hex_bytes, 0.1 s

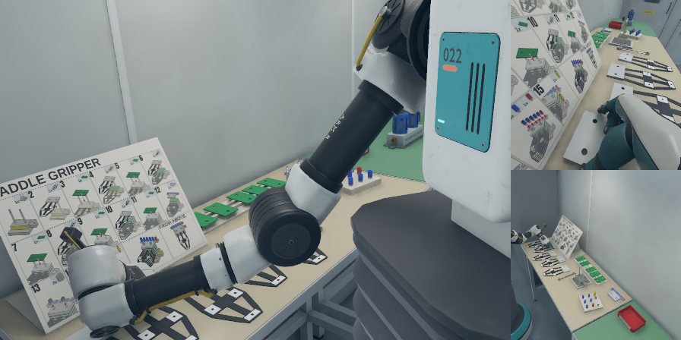R -295 527 769, -37 87 33, 65 0 76, 70, tips 15 -12 123, 15 102 125, 6 44 74, -10 41 66, -22 39 60. Base. Camera 1394, -2 33 94, 100 7 0

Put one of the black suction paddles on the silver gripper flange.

7F87F9822800800800435800800800800800800800800800800800800800800800800800800
